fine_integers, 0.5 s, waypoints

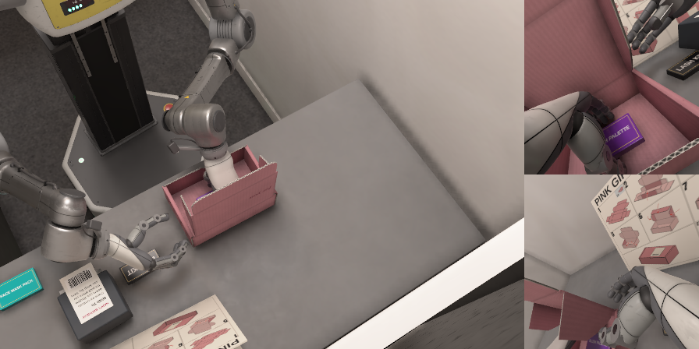R 583 -133 985, -11 95 -30, 92 -2 -38, 54, tips 13 16 134, 25 85 135, 7 86 135, -11 86 131. L 540 15 870, 0 -9 -100, -99 10 -1, 78, tips 11 -4 134, 25 -98 135, 6 -98 135, -12 -98 131. Base. Camera 958 -236 2170, -29 27 -92, 59 80 5
58278,-13256,98513,-15581,-11491,-7123,5367,1289,1573,13372,2472,8540,13499,693,8582,13540,-1129,8640,13149,53996,1477,86976,20623,-22873,999,7767,1094,-394,13404,2494,-9760,13524,629,-9800,13534,-1165,-9773,13140,0,0,0

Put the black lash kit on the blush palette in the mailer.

58004,-17528,98539,-17326,-13598,-6120,7315,1173,676,13372,2474,9514,13500,694,9541,13540,-1130,9599,13149,53515,1615,92813,20597,-22841,961,6134,1254,-1305,13404,2491,-8843,13523,627,-8943,13538,-1164,-9008,13139,-3,1,0
